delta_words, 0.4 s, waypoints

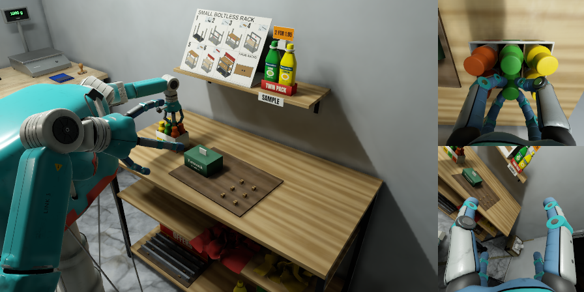R -140 345 595, 54 46 71, 81 -4 -58, 126, tips 0 -73 123, 72 0 123, 0 72 123, -72 0 123. L -231 786 1496, 3 100 0, -99 3 -10, 20, tips 0 17 122, 17 0 122, 0 -17 122, -16 0 122. Base. Camera 905, -1 52 85, 100 1 0

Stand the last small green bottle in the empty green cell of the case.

R right 0 L up 19 open 9t500506500i506500501m500494501r493500501 B500500500
